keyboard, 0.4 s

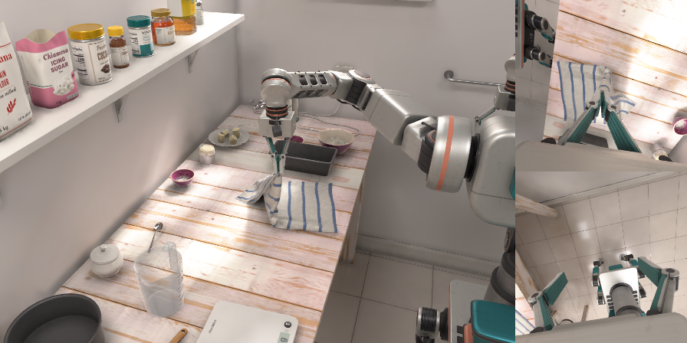R 823 724 1389, 0 100 0, 94 0 -34, 144. L 59 717 1200, 5 100 -1, -97 5 25, 2. Camera 1720, -1 52 85, 100 1 0

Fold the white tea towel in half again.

L> d74 f45 s16 q3 l3 x2
